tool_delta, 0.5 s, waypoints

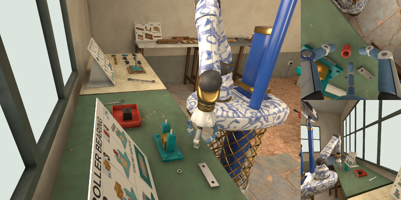R 205 470 567, 1 100 0, 50 -1 -87, 57, tips 0 -50 144, 26 15 142, -26 15 142. Base. Camera 508, 1 46 89, 100 -2 0

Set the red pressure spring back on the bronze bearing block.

R500501509500500500512t500492503i504503504m496502503 B500500500
